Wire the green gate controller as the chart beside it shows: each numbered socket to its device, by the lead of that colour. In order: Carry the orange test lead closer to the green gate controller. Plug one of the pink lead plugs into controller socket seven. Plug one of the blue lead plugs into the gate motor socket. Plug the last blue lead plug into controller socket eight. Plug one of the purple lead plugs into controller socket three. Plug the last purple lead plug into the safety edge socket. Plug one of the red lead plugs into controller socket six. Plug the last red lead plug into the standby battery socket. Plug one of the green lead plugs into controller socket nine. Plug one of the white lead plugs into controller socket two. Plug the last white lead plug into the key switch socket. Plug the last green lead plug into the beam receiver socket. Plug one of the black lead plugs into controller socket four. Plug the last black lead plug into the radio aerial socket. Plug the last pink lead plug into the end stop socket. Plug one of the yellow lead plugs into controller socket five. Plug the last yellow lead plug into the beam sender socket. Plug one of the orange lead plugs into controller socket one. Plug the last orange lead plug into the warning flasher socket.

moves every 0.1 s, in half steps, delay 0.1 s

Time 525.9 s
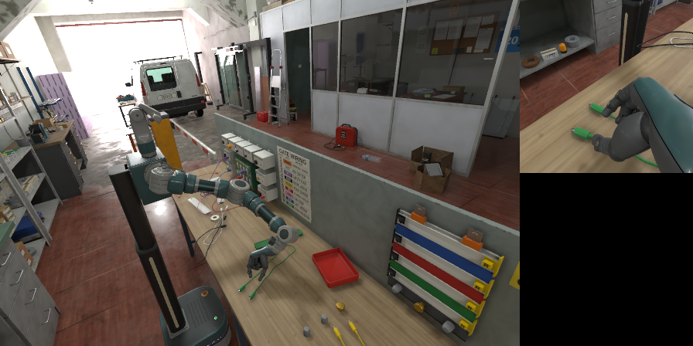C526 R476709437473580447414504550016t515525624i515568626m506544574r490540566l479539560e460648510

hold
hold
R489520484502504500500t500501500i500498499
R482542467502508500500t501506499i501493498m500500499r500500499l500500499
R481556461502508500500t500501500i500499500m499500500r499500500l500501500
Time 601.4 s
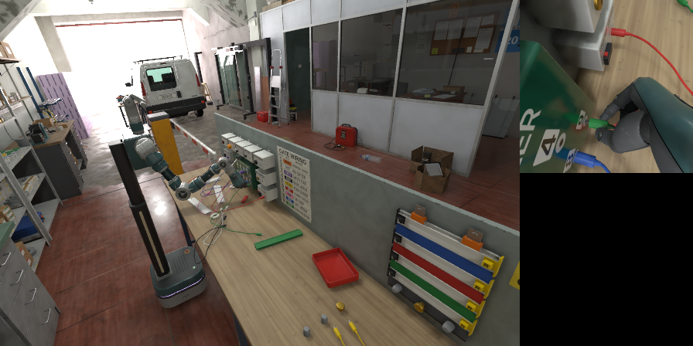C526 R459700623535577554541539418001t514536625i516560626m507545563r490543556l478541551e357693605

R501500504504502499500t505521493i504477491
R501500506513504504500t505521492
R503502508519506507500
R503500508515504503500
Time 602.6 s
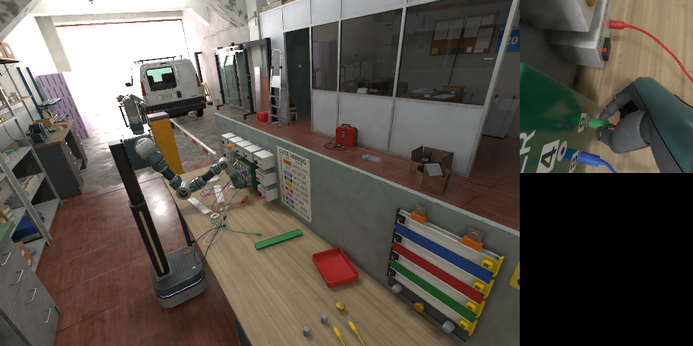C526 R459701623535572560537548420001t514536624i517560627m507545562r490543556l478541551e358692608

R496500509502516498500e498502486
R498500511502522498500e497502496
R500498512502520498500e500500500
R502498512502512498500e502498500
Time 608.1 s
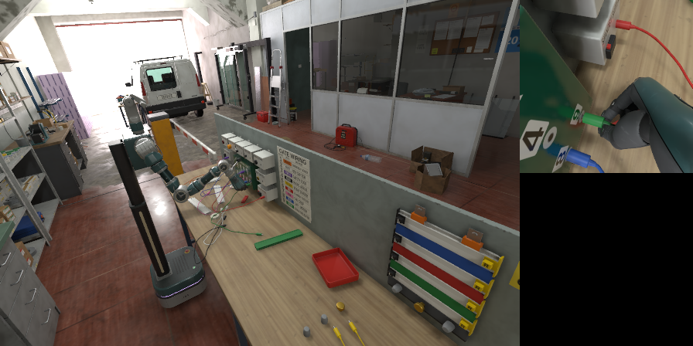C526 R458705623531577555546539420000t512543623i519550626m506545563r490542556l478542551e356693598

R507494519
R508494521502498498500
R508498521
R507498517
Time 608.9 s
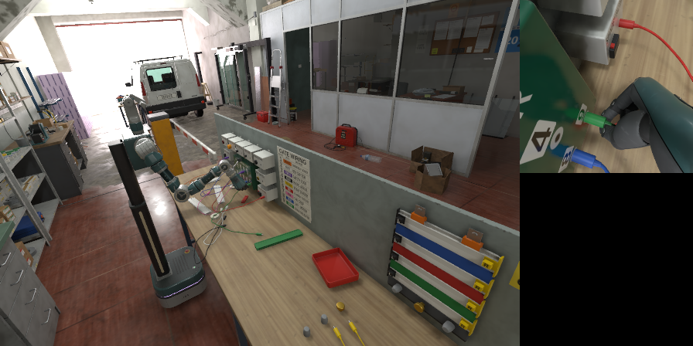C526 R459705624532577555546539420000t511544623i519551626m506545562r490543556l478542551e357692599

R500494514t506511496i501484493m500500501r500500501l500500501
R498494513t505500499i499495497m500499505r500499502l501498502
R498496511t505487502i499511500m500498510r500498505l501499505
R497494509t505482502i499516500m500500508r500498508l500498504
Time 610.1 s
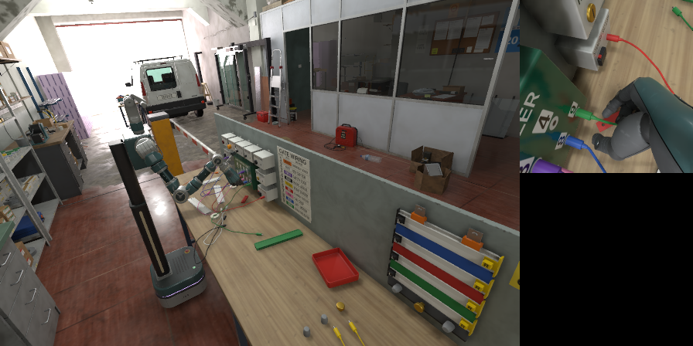C526 R450692621532577556547539421015t515526624i515568626m507544574r490541566l478540559e356693596

R486488492l501499501
hold
hold
hold
R491494473498488498500t500499500i500501500
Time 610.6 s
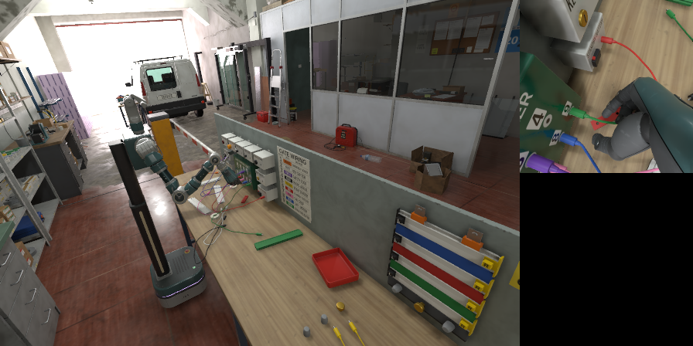C526 R448690619531577556547539421014t515526624i515568626m507544574r490541566l479539560e356693594

R485492442497474496500
R479490408497462492500e470490414
R473490393498452490500
R464494391498448490500
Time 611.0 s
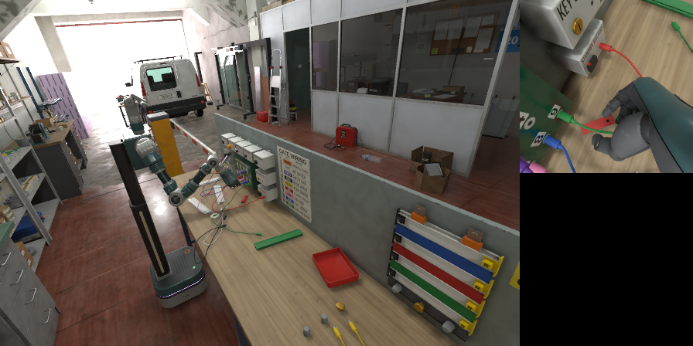C526 R446689609524577559560536429016t515525624i515568626m507544574r490541566l479539560e352692584

R456498400498450488500
R448504416498450486500
R441514431499452484500
R436530450499454484500
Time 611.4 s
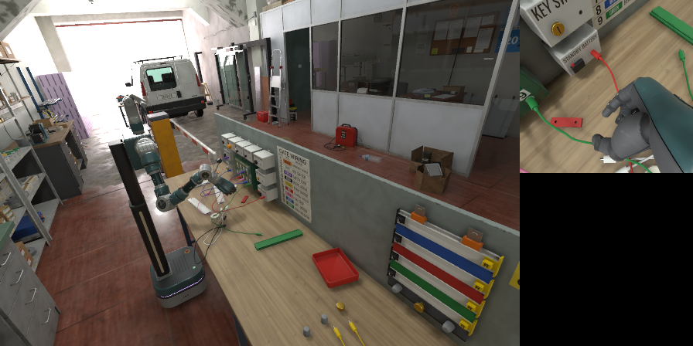C526 R437688588507577564584529455016t515525624i515568626m507544574r490541566l479539560e341689567

R437544469497454482500
R448556483496454480500
R459562489496456480500
R472560491495462483500
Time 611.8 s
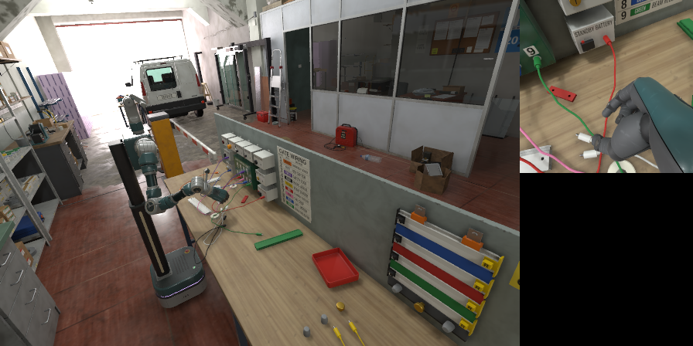C526 R425697580496578563597517485016t515525624i515568626m507544574r490541566l479539560e327690563

R482552493495468483500
R491538496496474487500
R493528497496482491500
hold
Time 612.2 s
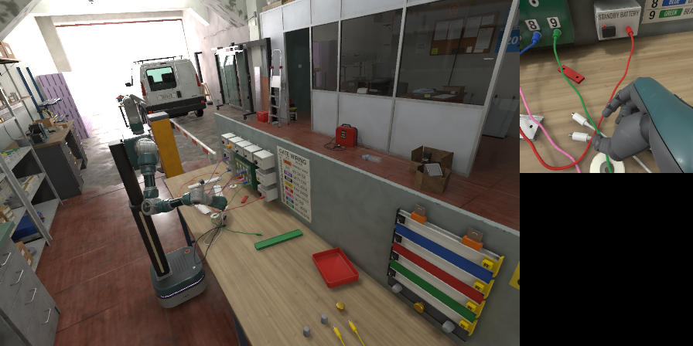C526 R421708577491580559599505509016t515525624i515568626m507544574r490541566l479539560e323690563

R496504501
hold
hold
R495502519500496500500t500503500i500497500
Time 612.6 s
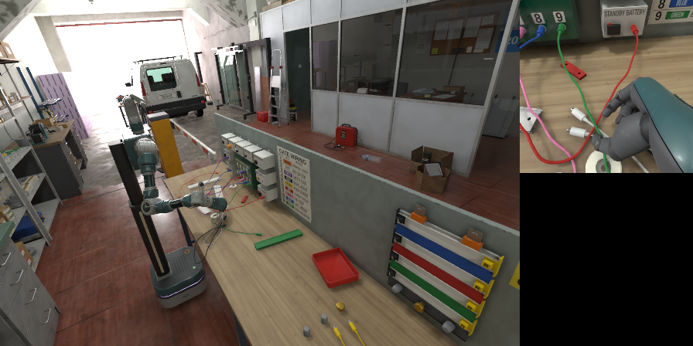C526 R420710577490581558599503512016t515525624i515568626m507544574r490541566l479539560e323690563

R489506541500492500500t500504499i500495499
R484510560500488500500t501508498i501491498m500500498r500500498l500500498
R481516566500488500500t500501500i500498500m499500500r500500501l500500499
R486538549500492500500t500503500i500497500m500500499r500500499
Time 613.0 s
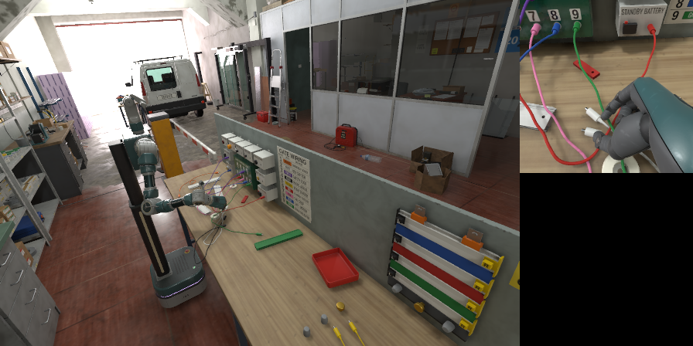C526 R418712586487581557598503518007t516530623i516562624m507544573r490540565l479539559e322691565

R492558522t499497501i499504501m500500501r500500501l500500501
R499550494m500500501
R502528479
R503508481t500499500i500501500
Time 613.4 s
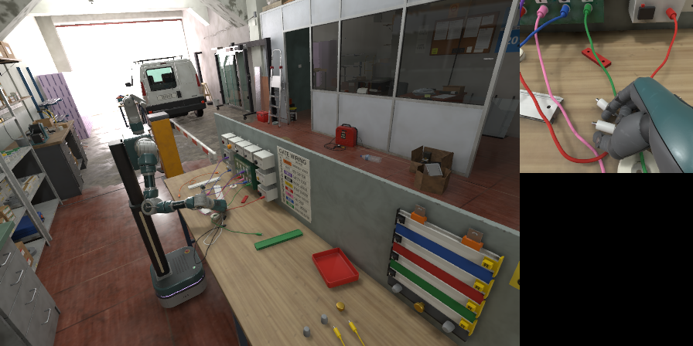C526 R417721589485581557598503521010t515528624i515565625m506544574r490540566l479539559e320693568

hold
hold
hold
hold
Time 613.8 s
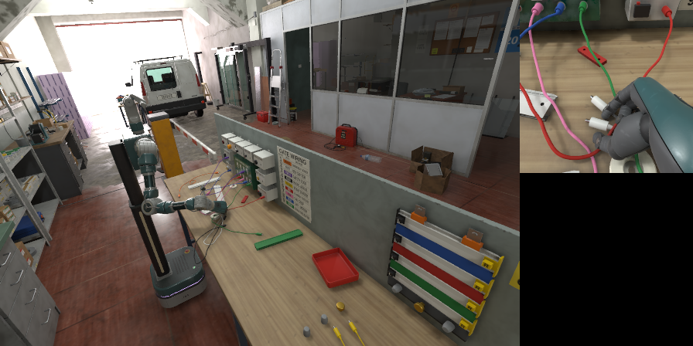C526 R417722587485581557598503521011t515528624i515565625m506544574r490540566l479539559e321693568

R498500500
R498502500
R498502502
R498502502
R498502502
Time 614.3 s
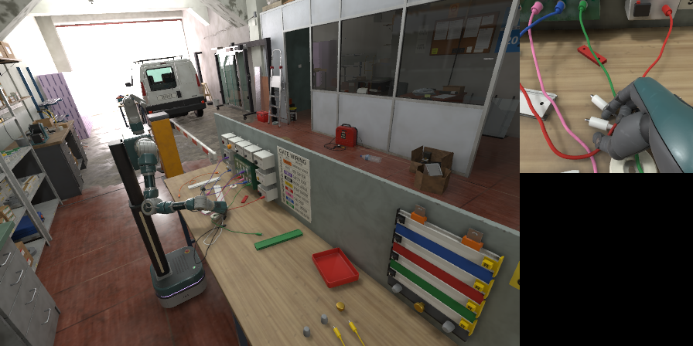C526 R417722587485581557598503521011t515528624i515565625m506544574r490540566l479539559e321693568

R498504500
hold
Rt500501500i499500500
Rt500504500i500496500
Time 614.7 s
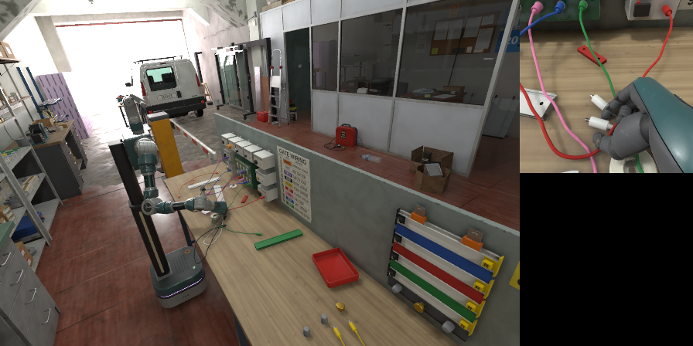C526 R417723587486581557598503521011t515528624i516564625m506544574r490540566l479539559e321693568

hold
Rt500504500i500496500
Rt500504500i500495500
R496502503i500495500
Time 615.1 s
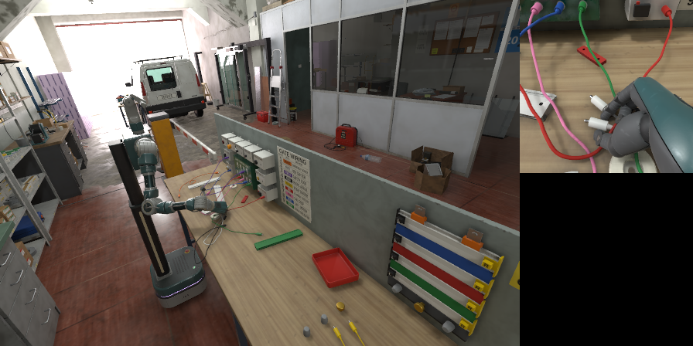C526 R418723587486581557598503521005t515532624i516562626m506544574r490540566l479539559e321693568

Rt500504500i500494500
Rt500501500i500496499
Rt500506498i501491497m500500499r500500499l500500499
Rt501512497i502486496m500500497r500500497l501500497
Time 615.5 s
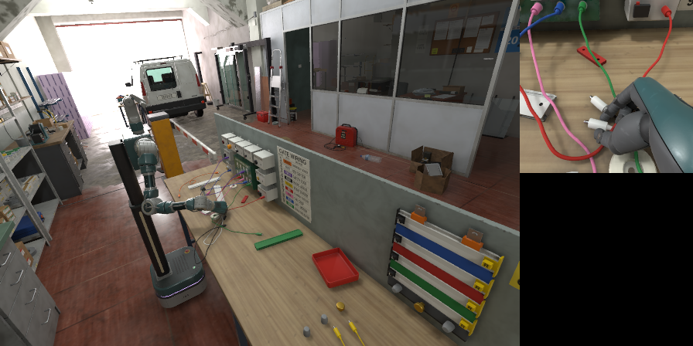C526 R418722587486581557598503521003t515533625i516560626m506544574r490540566l479539559e321693568

R496502501t501513496i502486495
Rm500500497r500500497l501501497
Rm500500497r500500497l501500498
Rm500500497l500500498
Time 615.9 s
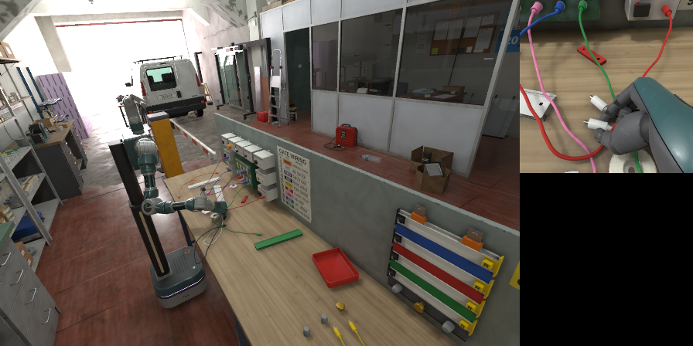C526 R418723587486581557598503521002t515534624i516558626m506544570r490540562l479540555e321693568

Rm500500497r500500497l500500498
R498498502500500500500t501514496i502486495m500500497l500500498
R496486513502500500500t502519494i504480493m500500497r500501497l500501498
R494472525504504501500t501518494i503482493m500500497l500501498
R497456537514514501500t501512496i501487495m500500497r499501498
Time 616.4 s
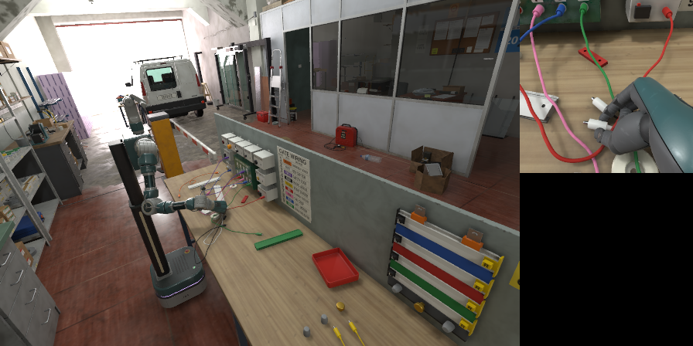C526 R417721588486580558598503520001t515535624i518558626m506544566r490541558l479540553e320693568

R501446542527526501500t501510497i499489496m500500497r499501498l500501499
R509446539535536500500m500501498
R514452532535540502500r500501499l500501499
R522454522529544501500i502489497r500502499e481514542
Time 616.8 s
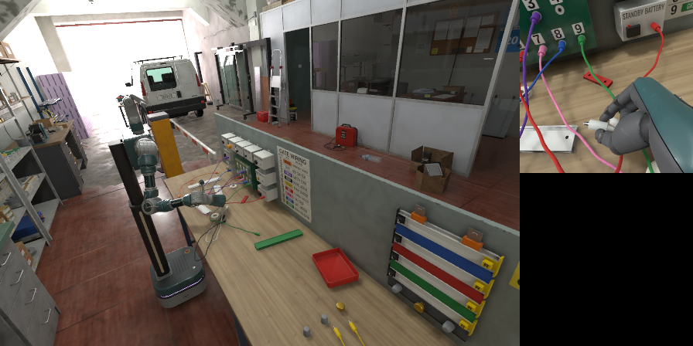C526 R419710597498568574600502501002t514534624i516558626m506545563r490542556l478541551e317696575

R531456513522548500500e477506520
R541458505514552498500e483500505
R546458498506554499500e496500503
R550460493502554500500t502511497e512504510
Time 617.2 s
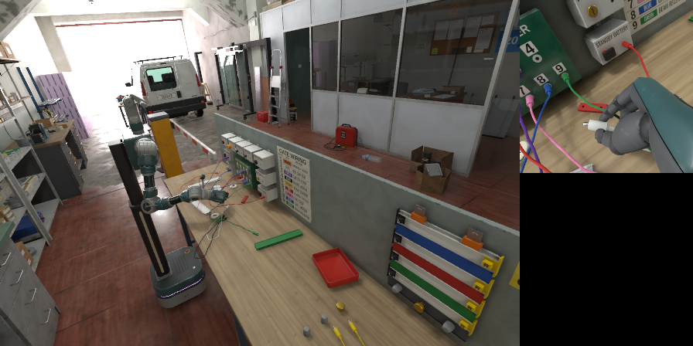C526 R427701599526557578594504466002t514534624i516558626m506545563r490543556l478542551e313698581

R551464491500552502500t503513496i502486495e528508519
R550472487499552504500t503515495i502484494e539508526
R550476485499550506500t503517494i503483493e547508526
R549484481499548506500t502515495i502485494e555506525
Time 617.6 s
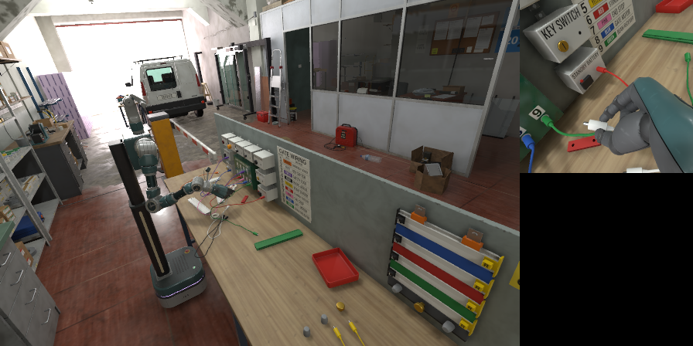C526 R439694596551557564575505434002t514534624i516557626m506545563r490543556l478542551e317699584

R549490479497548509500t503517495i503484494e562502519
R547494479498544511500t503515496i502485495e564498517
R541494480497540509500t503517495i503484494e563496525
R532496484499532506500t502515495i501485494e551496525
